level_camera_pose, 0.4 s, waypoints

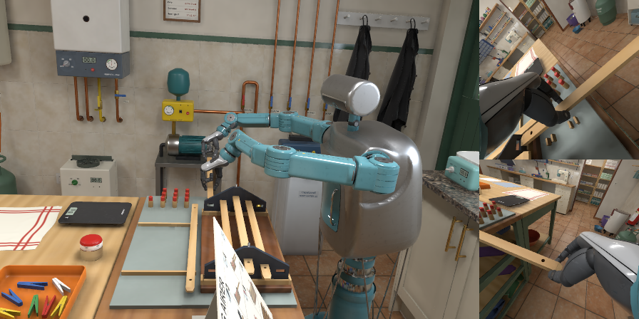R -110 585 1800, 4 87 -50, -100 0 -8, 8, tips 15 30 124, 15 61 125, 7 45 63. L -80 585 1430, 0 100 0, 100 0 8, 8, tips 15 -30 124, 15 -63 126, 7 -44 63. Base. Camera 1516, 2 31 95, 100 -6 0
R472646700504587450400500492008t500500500i500500500m500500500 L480646608500600500600500508008t500500500i500500500m500500500 B500500500

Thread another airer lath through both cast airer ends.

R473646696504586450400500492000t502517495i503483494 L480646603500600501600500509000t502487496i502513496m500499500
